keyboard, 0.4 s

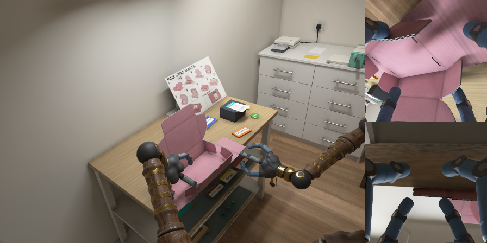R 245 909 1036, -67 9 74, -57 -71 -43, 72, tips 0 -46 179, 46 0 179, 0 46 179, -46 0 179. L -87 815 812, 30 87 39, -53 50 -69, 147, tips 0 84 179, 83 0 179, 0 -83 179, -83 0 179. Base. Camera 1683, -5 54 84, 100 10 0

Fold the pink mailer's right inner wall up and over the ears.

R> d1 r20 s5 k9 q4 l9
